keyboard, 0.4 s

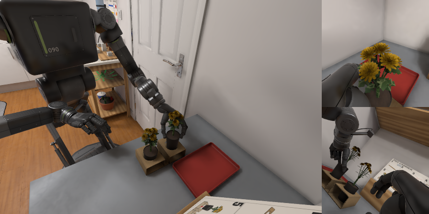R -199 453 427, 70 64 -31, 58 -77 -26, 36, tips 15 21 124, 24 72 125, 6 72 125, -10 41 66, -21 39 60. L 82 454 439, 7 80 -59, -100 6 -3, 50, tips 15 -11 124, 23 -77 125, 6 -77 125, -10 -42 56, -22 -42 51. Base. Camera 1339, 4 58 81, 100 -6 0

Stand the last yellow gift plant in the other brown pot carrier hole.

R> x1 L> f28 x15 thumb 1 0 0
